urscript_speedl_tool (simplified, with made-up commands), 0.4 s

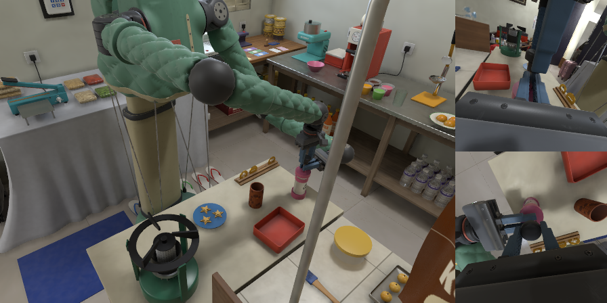R 334 752 998, 0 100 1, -86 0 -51, 36. L 333 795 997, -91 3 -42, -42 0 91, 9. Camera 956, 1 59 81, 100 -2 0

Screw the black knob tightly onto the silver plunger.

right: speedl(in_tool([0.000, -0.002, -0.002, -0.02, -0.01, 0.14]), a=5)
right: rq_move(194)
left: speedl(in_tool([0.000, 0.000, 0.000, 0.00, 0.00, 0.00]), a=5)
left: rq_move(255)
